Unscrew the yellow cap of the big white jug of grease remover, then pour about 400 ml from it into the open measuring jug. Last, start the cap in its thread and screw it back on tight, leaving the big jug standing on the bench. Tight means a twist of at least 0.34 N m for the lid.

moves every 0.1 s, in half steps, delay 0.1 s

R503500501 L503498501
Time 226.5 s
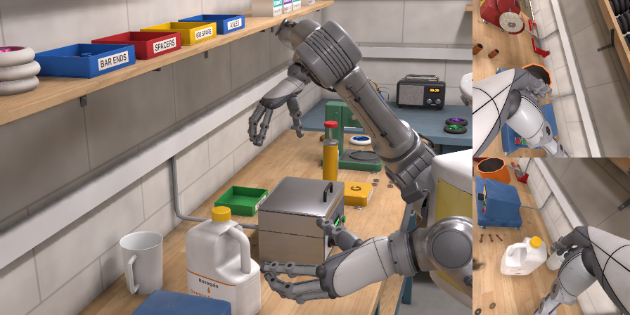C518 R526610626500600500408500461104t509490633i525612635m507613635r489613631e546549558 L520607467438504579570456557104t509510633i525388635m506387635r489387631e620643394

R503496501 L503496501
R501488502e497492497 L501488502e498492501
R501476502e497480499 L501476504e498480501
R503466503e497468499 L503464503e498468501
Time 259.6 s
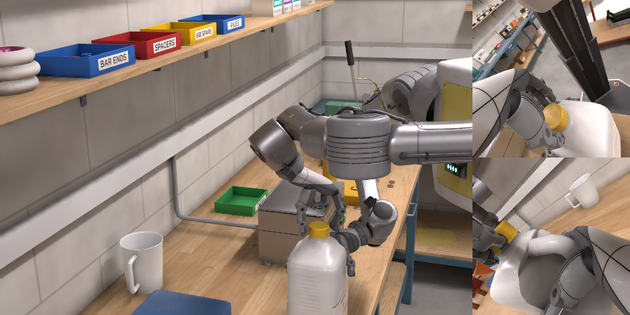C518 R544675574467529410409514539104t507479627i525624628m506624628r489625624e588619682 L544647573500600499405500468057t513486634i526412636m507413635r489457571e549575490

Rt500497499i500501499m500489504r500502498 Lt500502500i500511500m500511500
Rt499502500i500492502m500499499r500498501 Lt500501500i500501500m500501500
Rt499516504i499485504m500497499r500497501 Lt501486497i499506498m500506497r500500498
Rt499531507i499479506m500492500 L502500499t503470493i498510497m500510496r500500497
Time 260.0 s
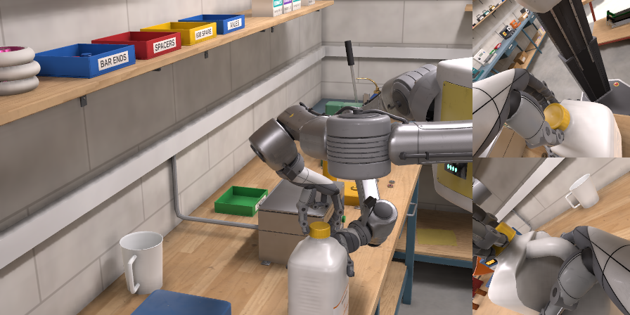C518 R544675574466529411409514539104t507479628i525619631m506616634r489620627e588619682 L544647573500600499405500468043t513482634i526423636m507423636r489457571e549575490

Rt499532506i499481505m500490501r500494502 Lt503465489i498518495m499517493r500500497
Rt500534504i499479506m500487502 L502498499501490502500t503467490r500500497
Rt500534504i499478506 L502498499501474502500t503466490i498520495m499519494r500500497
Rt499533504i499475506m500487502 L504498499500462500500t503466490i497520495m500518494r500500497e499488469
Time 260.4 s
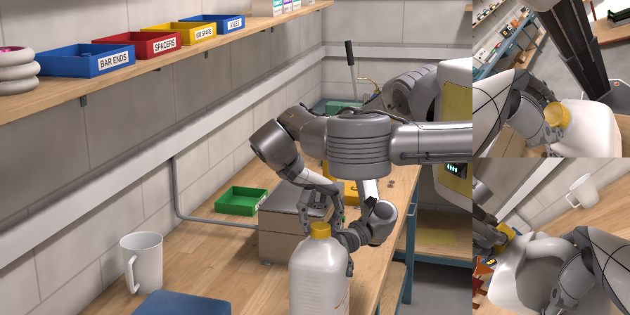C518 R544675574467529410409514539104t508485630i525616633m507615634r489618629e588619682 L544647573500600499406500466039t514478634i527422635m506423635r489457568e549575490

Rt499530503i498471507r500493502 L504498499502458499500t503465489m500516495r500499497
Rt499530503 L504498499502450499500t503464489r500499497
Rt499530503r499493502 L503498497500438500500t503464488r500499497e502470453
Rt499530503i498471507 L503498497500426500500t503464488i496518495r500499497
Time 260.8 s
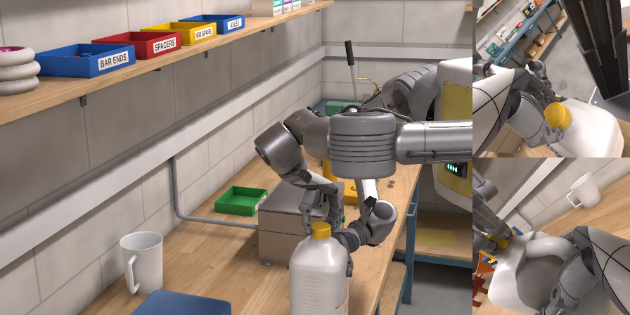C518 R544675574468529410408514537104t508486630i526619632m507615634r490618629e588618682 L544647573500600499420499440038t514479634i528424635m507425635r489456564e548572482

Rt499530503i498472507 L504498499503418501500t503464488e510418464
Rt499530503 L504498501503426501500t503464489r500499498
Rt499530503 L506498500502440499500t503464489i496517495m500514495r500499499e518386530
Rt499530503 L509498501502462499500t504463488
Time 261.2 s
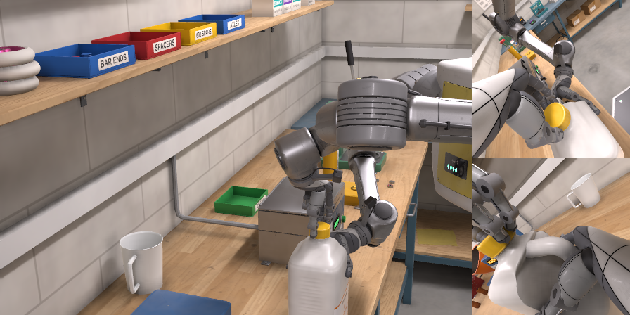C518 R544675574467529410408514538104t508486631i526620632m507616634r489619629e588619682 L543647572500600499458499409038t514479634i528424635m506426635r489455561e550557475

Rt499530503 L509498501500482500500t504463488r500499500e510456524
Rt499530503 Lt504463488
Rt499530503i498471507 Lt504463488
Rt499530503 Lt503465490m500513495
